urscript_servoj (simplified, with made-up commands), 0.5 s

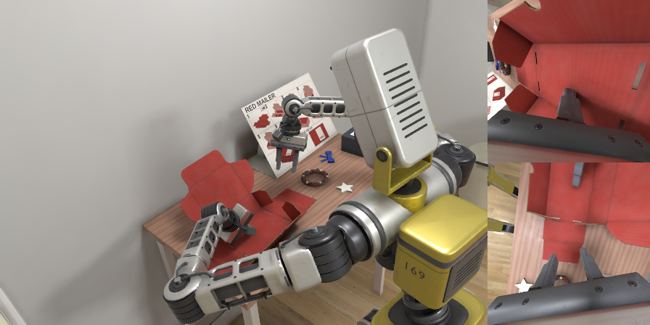R joints 96 24 -83 82 -78 89 -66, 487 -44 148, -3 23 -97, 82 56 11, 42. L joints 63 60 -74 107 -82 54 -140, 444 151 16, 15 -61 -78, 1 78 -62, 0. Torso joints 367. Base. Camera -343 607 843, 73 -43 -53, -57 -81 -12
right: servoj([1.6670, 0.4103, -1.4469, 1.4230, -1.3620, 1.5610, -1.1467])
right: rq_move(157)
left: servoj([1.0917, 1.0464, -1.2829, 1.8693, -1.4225, 0.9462, -2.4432])
left: rq_move(255)
set_torso([0.367])
set_base([0.000, 0.000, 0.0000])

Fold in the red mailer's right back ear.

right: servoj([1.5975, 0.3753, -1.3376, 1.0733, -1.1688, 1.5001, -0.8637])
right: rq_move(164)
left: servoj([1.0798, 1.0325, -1.2993, 1.8591, -1.4394, 0.9423, -2.4407])
left: rq_move(254)
